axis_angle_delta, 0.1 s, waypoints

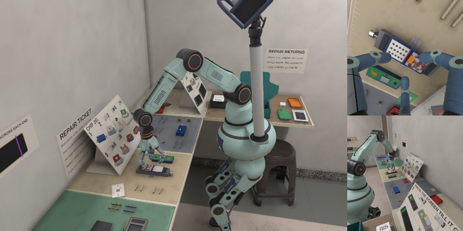R 443 269 66, -12 3 -99, 96 -25 -13, 57, tips 0 -36 138, 31 18 137, -32 18 137. Base. Camera 349 1400 897, -1 -89 -45, -100 3 -3

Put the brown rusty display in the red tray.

position: 1.1 -0.3 -0.6; rotation: -0.58 0.23 -0.78 0.6; gripper: 5.7; thumb: 0.0 0.0 0.0; index: 0.0 0.0 0.0; middle: 0.1 -0.1 0.0
base: -0.1 0.0 0.0
